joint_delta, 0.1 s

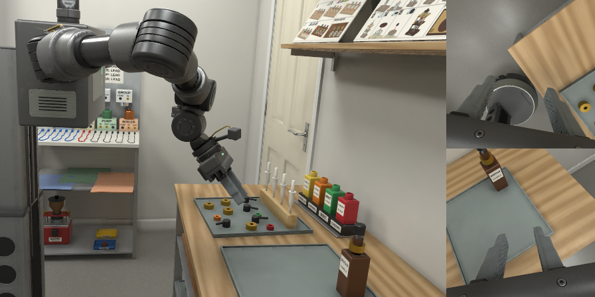R joints 104 51 -126 129 -67 -48 3, 516 -380 266, 61 -20 -76, -31 -95 0, 36. L joints 102 69 -115 109 -75 0 -6, 425 486 234, 1 0 -100, 70 -71 1, 68. Torso joints 870. Base. Camera 318 -1315 598, 15 96 -22, 99 -14 7

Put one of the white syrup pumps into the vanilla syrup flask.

R499506501499506499490500 L499495501498500501504500 B495500519
